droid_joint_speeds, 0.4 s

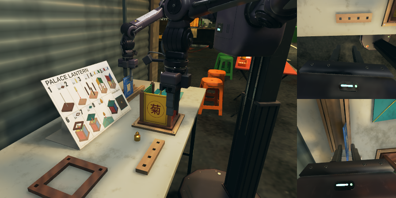R joints 96 42 -122 76 -64 11 63, 552 -313 937, 0 0 -100, -88 47 0, 25. L joints 124 66 -133 111 -74 8 -83, 431 344 1031, 0 0 -100, -56 -83 0, 34. Torso joints 825. Base. Camera 577 909 1295, -11 -92 -37, -99 12 2

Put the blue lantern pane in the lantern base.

[0.00, 0.00, 0.00, 0.00, 0.00, 0.00, 0.00, 1.00, 0.00, 0.00, 0.00, 0.00, 0.00, 0.00, 0.00, 0.69, 0.000, 0.000, 0.000, 0.000]
